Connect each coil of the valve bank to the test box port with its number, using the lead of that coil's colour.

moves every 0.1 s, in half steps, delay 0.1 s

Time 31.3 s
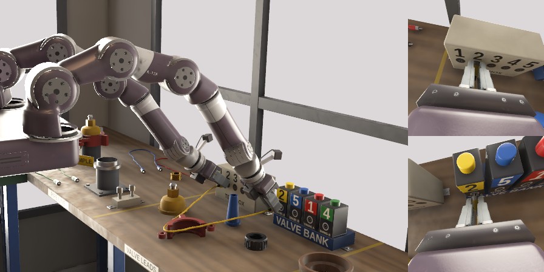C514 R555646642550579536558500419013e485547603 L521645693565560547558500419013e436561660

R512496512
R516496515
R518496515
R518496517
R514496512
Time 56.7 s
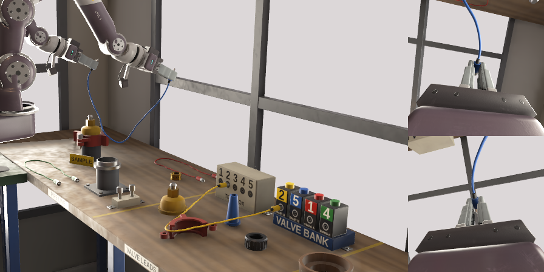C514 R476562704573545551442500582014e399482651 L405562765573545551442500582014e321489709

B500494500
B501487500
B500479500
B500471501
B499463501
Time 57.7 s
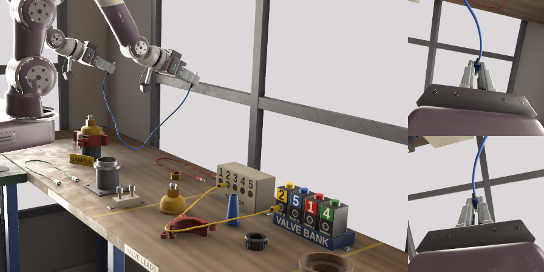C514 R498563685573546551442500582014e420482631 L426563747573546551442500582014e342489689

B499433501
B499431501
B499430501
B499430501
B499429501
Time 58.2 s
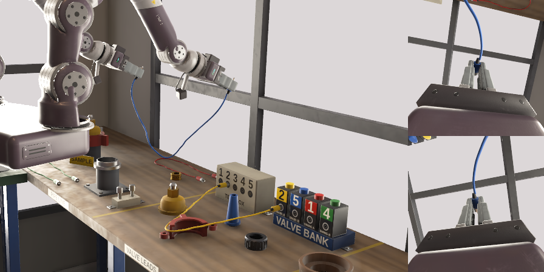C514 R525563662572546552442500581014e447482608 L453563723572546552442500581014e369489665

B499431501
B499432501
B499437501
B499439501
B499443501
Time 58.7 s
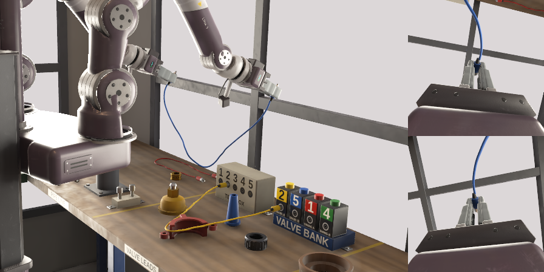C514 R553563638572546552441500581014e474482584 L480563699572546552442500581014e396489641

B499449501
B499456501
B499462501
B500469500
B500476500
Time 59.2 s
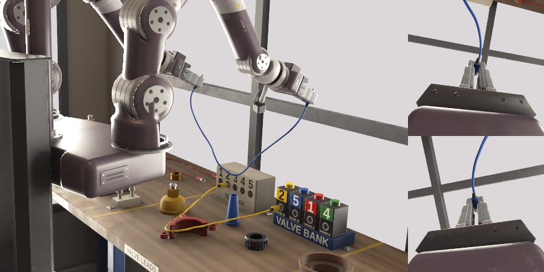C514 R572563621572546552441500581014e494482567 L500563682572546552441500581014e416489624

B500484500
B500492500
hold
hold
hold
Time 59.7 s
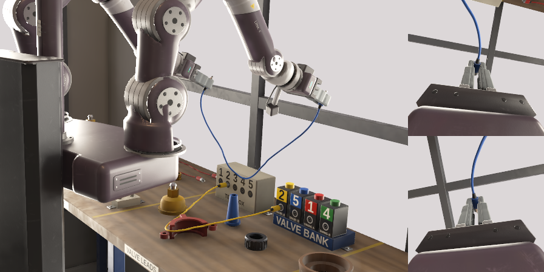C514 R578563617572546552441500581014e500482562 L506563678572546552441500581014e422489619

hold
R501500496
hold
hold
hold
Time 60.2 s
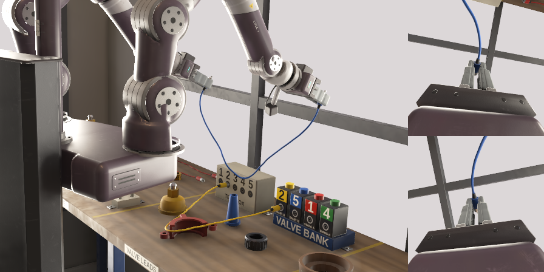C514 R578563617572546552441500581014e500482562 L505563678572546552441500581014e422489619

hold
hold
R476500486498500502500 L491500480498502500500
R451504474495500505500 L484504459496504499500
R425506462492500511500 L475510438489508504500
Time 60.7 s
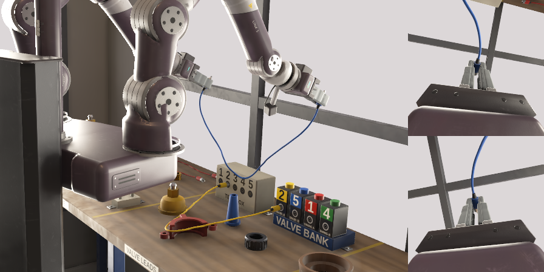C514 R576563616572547552441500581014e499482561 L505563677572546551442501581014e421489618

R406508453489498517500 L471520425484510514500
R392514449487496522500 L478542420479512521500
R390526449484494528500 L491566424476512527500
R395546460479492531500 L506584434477512531500
R403570471477490531500e487492494 L516594446477510533500
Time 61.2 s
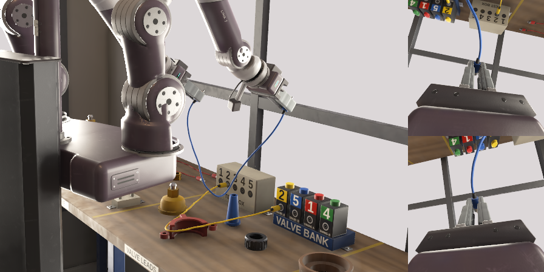C514 R551567605562562548439498580014e482476551 L499572658569562538448505585014e418486614

R426594493477490531500e529504533 L526596459477508533500
R448610510477490531500e563520568 L533596471479506531500
R474614526477492531500e540516546 L544590488479502531500e619522544
R496612538475496529500 L554580502481498532500e618532546
R527598549476500527500 L560568519483496532500
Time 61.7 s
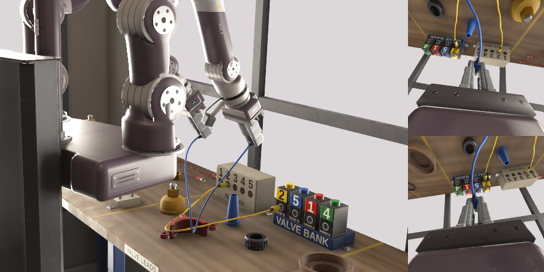C514 R535591604538585537434496575014e489481559 L506597649548585520451507587014e440492621

R548578556476504527500 L561546536488494526500
R558552555478508523500 L557530541491492521500
R563536550481508517500 L549522540496490516500
R559522541486508510500 L539514534498492512500
R550516532491506505500 L532512527499494510500
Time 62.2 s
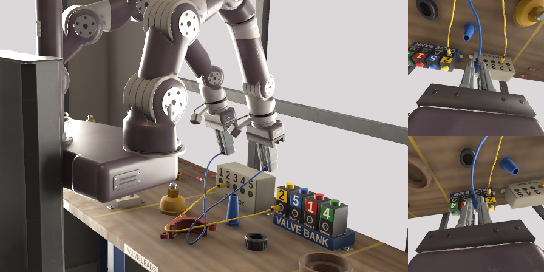C514 R548610617518597517438497578014e509496579 L522610657524596512445503583014e460507630

R537512526496506499500 L525508520499494508500
R527508520499504496500 L518506515
R513502510 L507502509
R502498502 L499500504502500500500
L496496499
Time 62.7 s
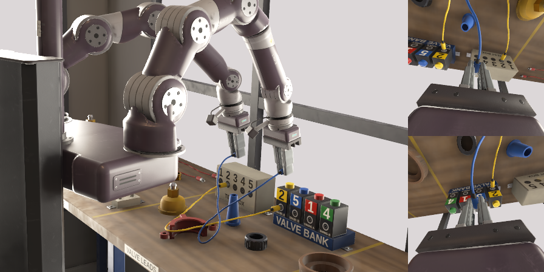C514 R558614623517598512441500581014e516503585 L529613662518598512441501581014e466516632

L496496497500500500500
hold
hold
R498518502497500504500 L498520502
R497542504495500507500 L499544504500500502500
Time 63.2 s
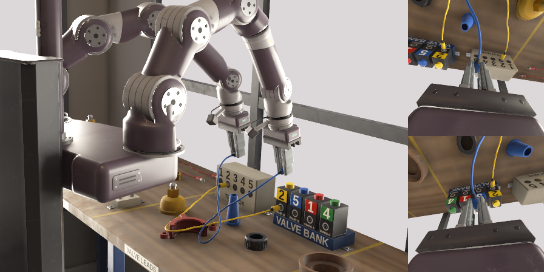C514 R558614623517598512441500581014e516503585 L529613662518598513441500581014e466516632

R497568506492500511500 L501568508498500502500
R499584508490498515500 L502582510498500502500
R501588508489500517500 L502588510498500502500
R501584508490500515500 L505584509
R503572509493500509500 L507572509500500500500
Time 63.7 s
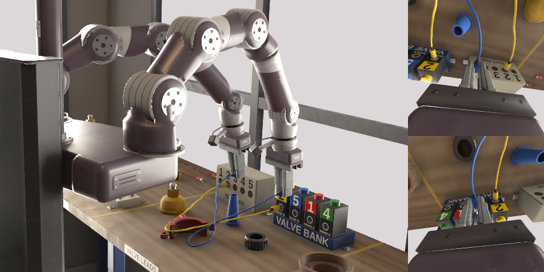C514 R558632625505600504441500581014e524519593 L530631664515598511441500581014e471530636

R507556507495500503500 L509558509
R507542507 L507542507
R505530505500500500500 L505530507
R503512505 L503514505
hold
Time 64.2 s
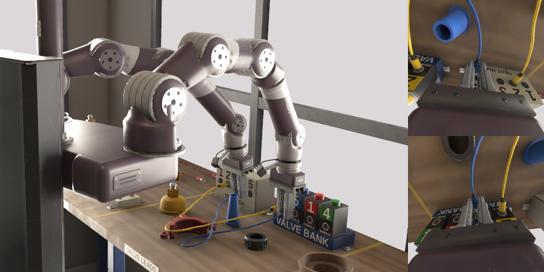C514 R560647627500600500441500581014e528535597 L532646666515598511441500581014e474546638

R496498499
R496498497
hold
hold
hold
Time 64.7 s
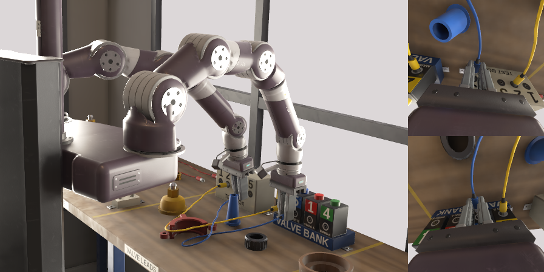C514 R560648627500600500441500581014e529535597 L533647666515598511441500581014e474547638

L500496502
L501496506500498500500
L503496507
L503498505
L503498505
L505498505
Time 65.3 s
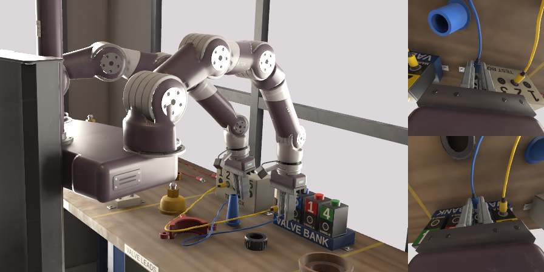C514 R560648627500600500441500581014e529535597 L534647668515598511440500580014e474549638

L505498505
L505498507
L507496507
L509496509
L511496510
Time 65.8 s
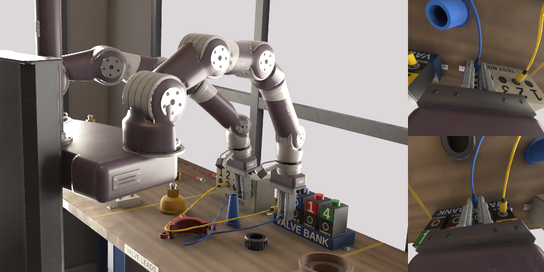C514 R560648627500600500441500581014e529535597 L535647669514599510441500580014e474552639

L510496512
L514496512
L516496515
hold
hold
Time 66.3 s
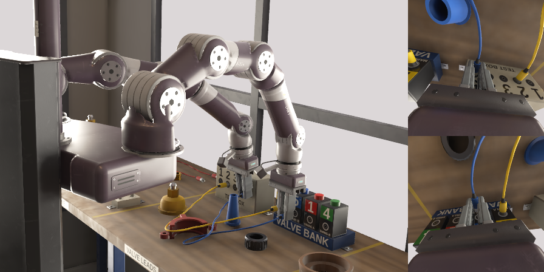C514 R560647627500600500441500581014e529536597 L536647669513599510441500580014e474555639

hold
R501498504500500502500
R505498509
R509500509500500502500
R509500507
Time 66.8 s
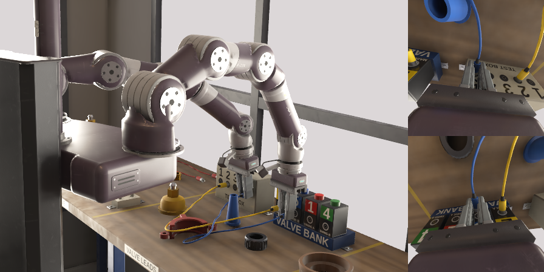C514 R561647628499600500441500581014e529537597 L536647669513599510441500580014e474555639

R509498507
R507498505
R507498505
R509498507
R511498510
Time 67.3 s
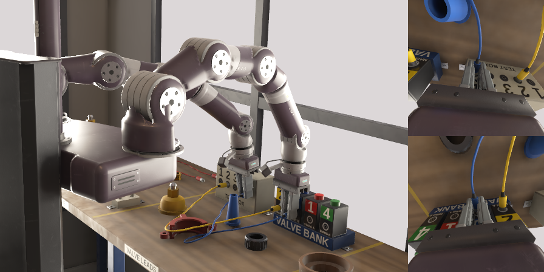C514 R563647629498600500441499581014e530539598 L536647669513599510441500581014e474556639

R511498510
R512498512
R514498514
R518498515
R518496517
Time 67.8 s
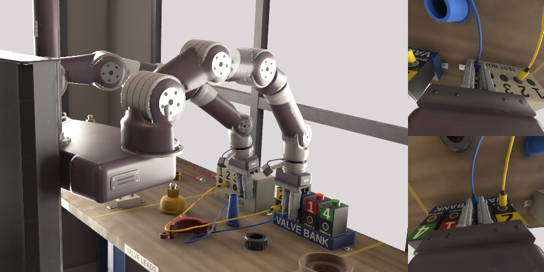C514 R564647630497600499441500581014e530540598 L536647669513599510441500581014e474556639

R516496515
hold
hold
R505498505 L501496504
R498498500 L496496499
R494498497 L492496497
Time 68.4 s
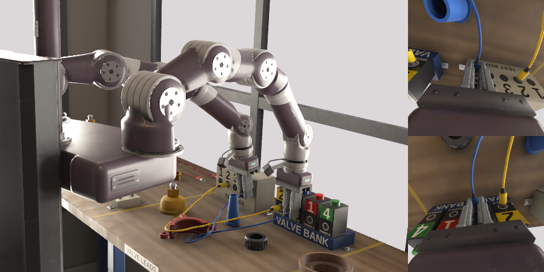C514 R564647630498600499441499581014e531540598 L536647670514598510441500581014e474555639

R492496497 L491496495
hold
hold
L494496497
hold
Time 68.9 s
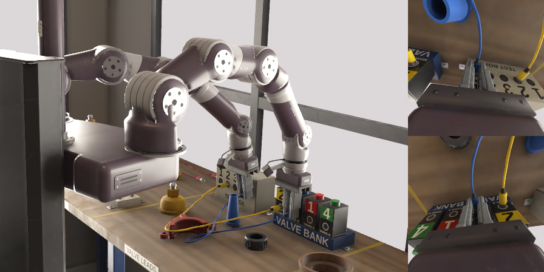C514 R564647630499600500441499581014e530538598 L536647669515598511441500580014e474551639

R492496497
hold
L494496497
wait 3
R492496497500500500511 L494496497500500500511
hold
R492496497
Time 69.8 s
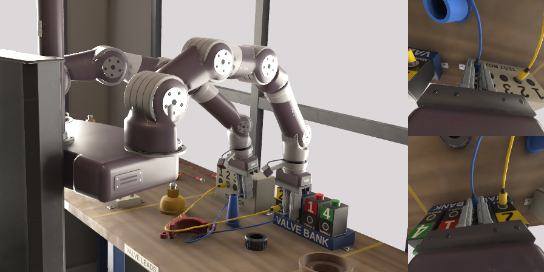C514 R564647630499600500441499581019e530538597 L536647669515598511440500580022e474551638

hold
hold
hold
hold
hold
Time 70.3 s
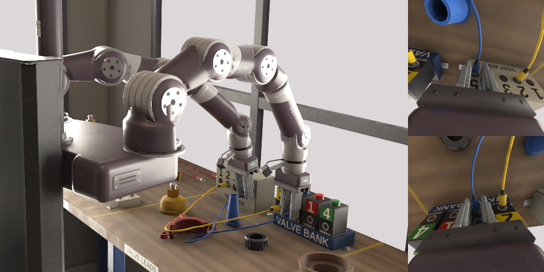C514 R564647630499600500441499581025e530538597 L536647669514598511440500580025e474552638

Re495518495
hold
Re488530486
Re488530486
R498488500 L496492499
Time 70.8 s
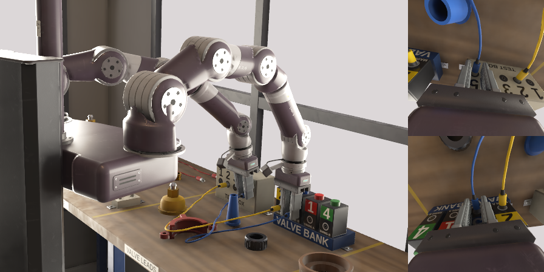C514 R564647630499600500441499581025e530538597 L536647669515598511440500580025e474552638

R496464497 L492476497
R493436495 L489460492
R481412489 L485444490
R474404488503508496500 L479432489
R472422496514532488500 L472422486
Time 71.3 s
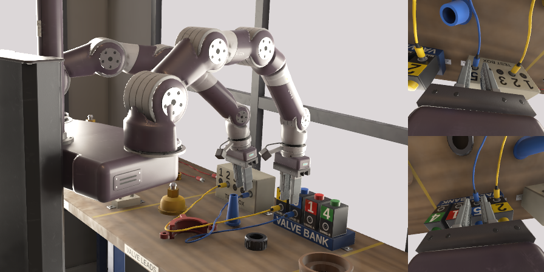C514 R562633629500600501442499581025e527527595 L534637668515598511440500580025e474543638

R475448506529554482500 L461424490
R480464513541568480500 L449434502498498500500
R483470516551574481500 L441444513492488499500
R483472518559572485500 L445458518481466493500
R485472516558562489500 L453470517475454490500
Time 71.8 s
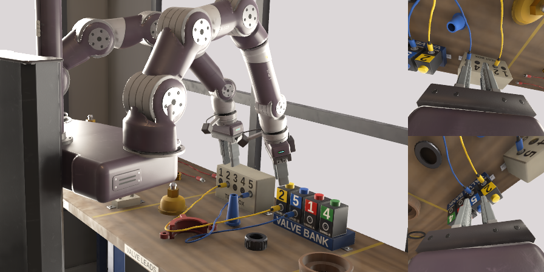C514 R557621631525593528492474596025e517510588 L523620668516598508435504576025e466521638

R488478512549544495500 L464480513479460493500
R490484513540530500500 L474486510483470493500
R493488509534524501500 L480488509485474494500
R493488507532524501500 L478488509485474494500
R488480510546530503500 L470484512481464491500
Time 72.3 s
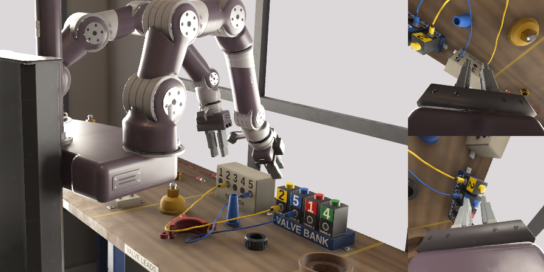C514 R555617635543576549522438576025e509510583 L515616672522597497415521549025e459515643

R482474513568538506500 L459480516475450488500
R477470517581542512500 L454476521472444488500
R475470517584542519500 L454476525468442487500
R475470517583542525500 L454476525468440485500
R476468515582542531500 L453476527470440485500
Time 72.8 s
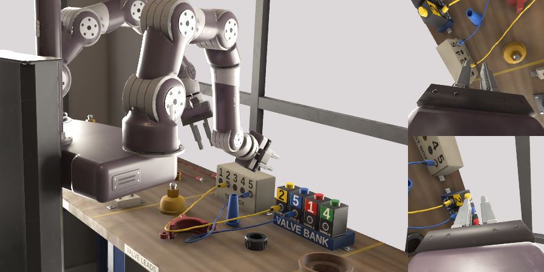C514 R550610639560541569547413512025e506518585 L505610678536592487407536497025e449510649

R474470512580544534500 L454476525470442485500
R472472512574548535500 L454476525470442485500
R468474509569552539500 L453476527468442485500
R468476509564554542500e422514492 L453476527468442487500e476494511
R471478508558560543500e427506487 L455476528470442487500e478492509
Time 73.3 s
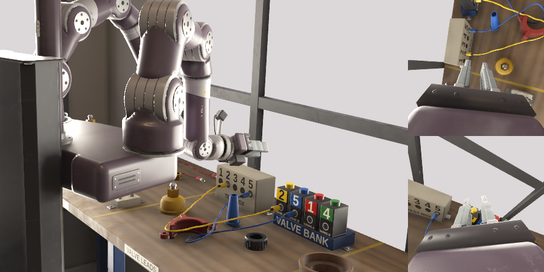C514 R543603643580518557557449435025e493525593 L493604686556582487430537439025e436505654

R469480503552568544500 L456474526470442485500
R467484501542574543500 L455474528470442485500
R465488501534580542500 L455478530470442487500
R466490499525584538500 L457478530474446488500
R466490497517586537500 L460480524475450488500
